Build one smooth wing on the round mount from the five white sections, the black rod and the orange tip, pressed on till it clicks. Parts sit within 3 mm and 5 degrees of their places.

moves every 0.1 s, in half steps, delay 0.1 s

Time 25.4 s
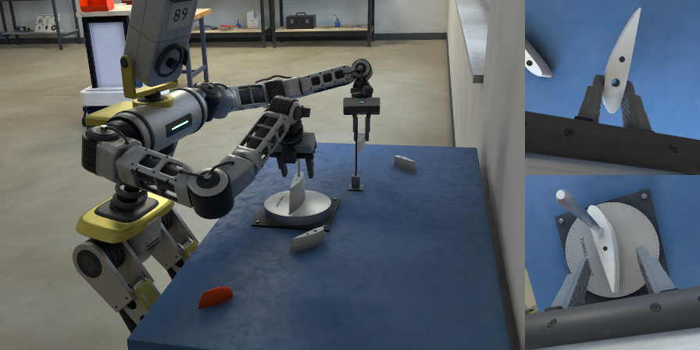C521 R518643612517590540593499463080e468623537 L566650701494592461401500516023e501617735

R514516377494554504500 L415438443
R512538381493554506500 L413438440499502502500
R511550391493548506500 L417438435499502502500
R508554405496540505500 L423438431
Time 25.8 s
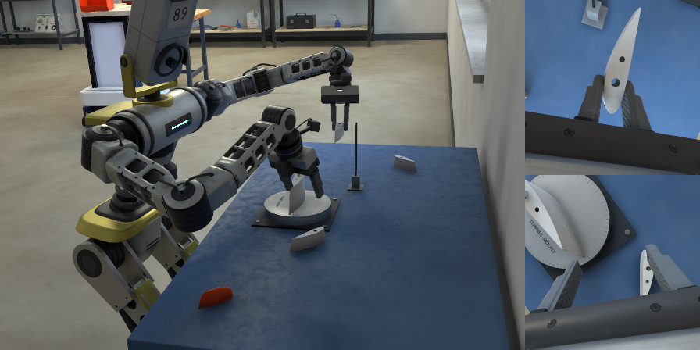C521 R521649586527592528572500431080e457625525 L548637688493592462402500518023e492610742

R506548427497526503500 L431440423
R505534451497514501500 L437444417499502502500
R503518474 L444448409
L452450401e570524445
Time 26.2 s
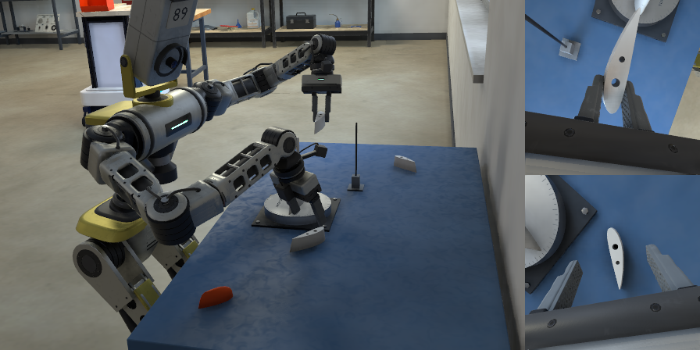C521 R522657575529593523562500422080e451628521 L535625670492592462402499518023e499613738

R500500500500500500500 L460454395498502499500e574508434
L465458393e573486425
R500500500 L468460392e564470426
Re498498499 L469464395e554462424
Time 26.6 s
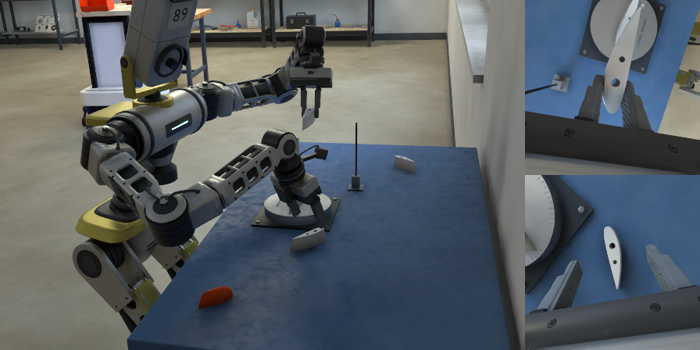C521 R522657575529593523562500422080e451628521 L527616648492592462402500519023e514611722

L467490406e539474436
L465518421499502502500
L473530447
L481530470
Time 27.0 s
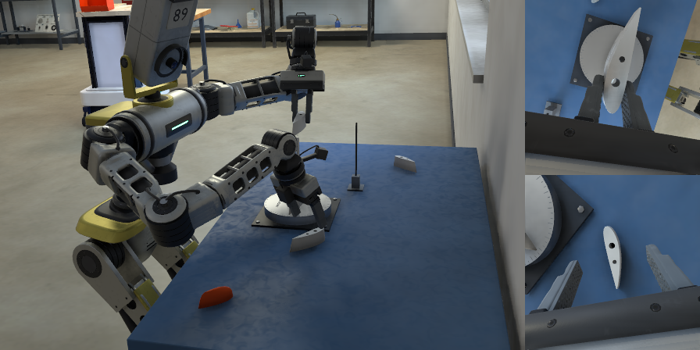C521 R522657575529593523562500422080e451628521 L520617631491592462402499520023e521608710

L490518488498500499500
hold
L500500500
hold
hold
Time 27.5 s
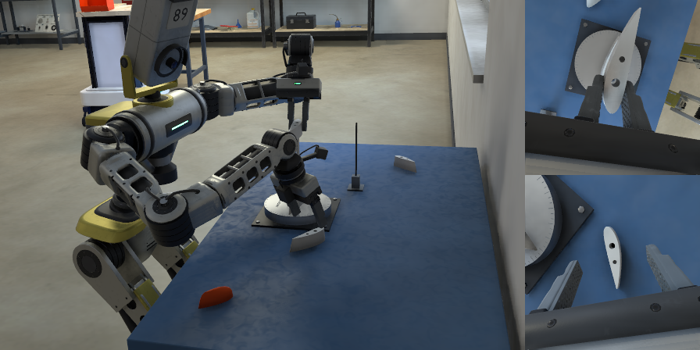C521 R522657575529593523562500422080e451628521 L518620629492592461402500520023e521609710

L500504500
L501508498
L501510498
L500512500
L500514500
